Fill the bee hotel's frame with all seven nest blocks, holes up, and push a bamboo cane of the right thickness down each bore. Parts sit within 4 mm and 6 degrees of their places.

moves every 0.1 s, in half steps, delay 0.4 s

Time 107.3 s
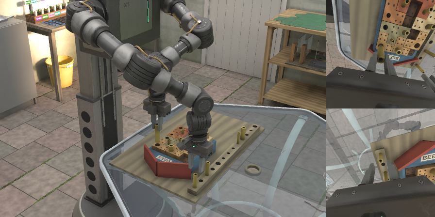C528 R530731562500600500419500559034e480626555 L491719615500600500581500441020e536624648

hold
R502504501 L502502501
R500510500 L500506503
R499514502 L500510503
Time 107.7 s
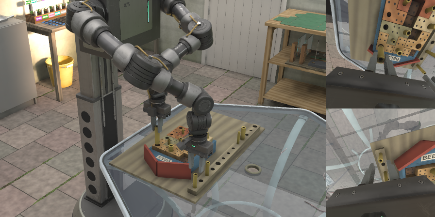C528 R530731562500600500419500559034e480626555 L491720615500600500581500441020e535625648

R497516500 L502514501
R500520500 L500518500
R500522500 L500522500
R502522501 L500530500
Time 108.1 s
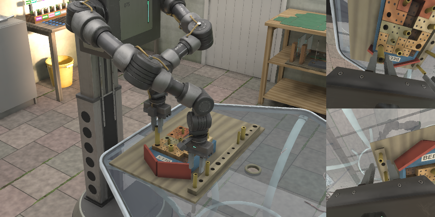C528 R530732562500600500419500559034e481627555 L491721615500600500581500441020e535625648

R500520500 L500538500e494540511
R500520500 L500546500e490554515
R500518500 L500548500e489550514
R502514501 L500542500e488536511
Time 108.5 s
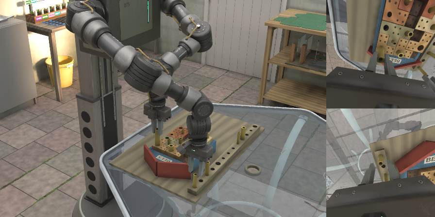C528 R530736562500600500419500559034e481630557 L492724616500600500581500441020e535628648

R499512502 L500532500e491530511
R499508502 L500518500e495524509
R499506502500500500466 L499510502500500500510e499518507
L500504500500500500508e501510506
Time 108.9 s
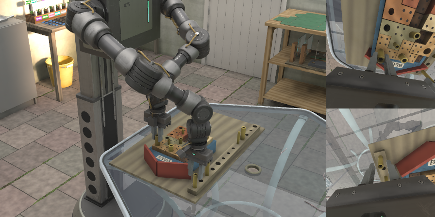C528 R530740562500600500419500559034e482633559 L492733615500600500581500441020e533636651

hold
R500500500
L499494502
L499464502
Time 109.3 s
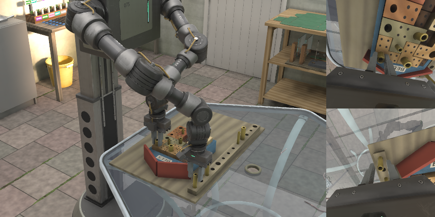C528 R529742562500600500419500559031e482634560 L492738615500600500581500441020e532641652

R500496500 L503432500
R501466498 L514420501
R503430500 L529430508500500500503e541440497
R500394503 L569454520e566440514
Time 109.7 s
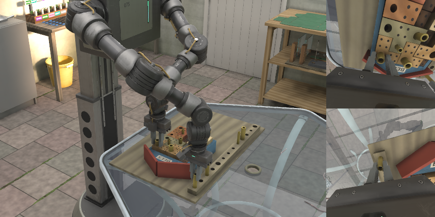C528 R530742562500600500419500559015e482634560 L491738615500600500581500441028e531642653

R493378515 L607478530e588456540
R482386545 L633494539e601476563
R470410581 L641498539e597478571
R458448613 L645500540
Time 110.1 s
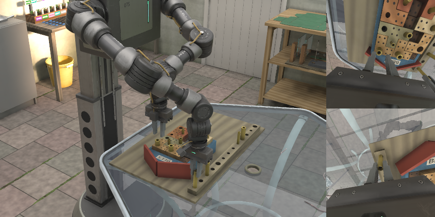C528 R530736562500600500419500559015e481630557 L494724616500600499581500441028e538633652

R449476626e511498509 L641500539
R446496634e527512524 L641498539
R446500636e542504537 L642498538e562488579
R447502635e555498550 L642500538e553490574
